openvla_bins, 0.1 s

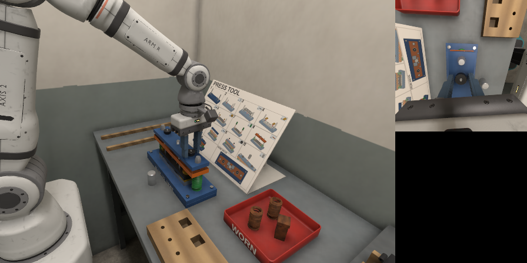R -20 57 669, -4 90 44, -77 26 -58, 33. Base. Camera 490, 4 -90 -44

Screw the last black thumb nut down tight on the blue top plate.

128 128 128 130 90 109 77 128 128 128
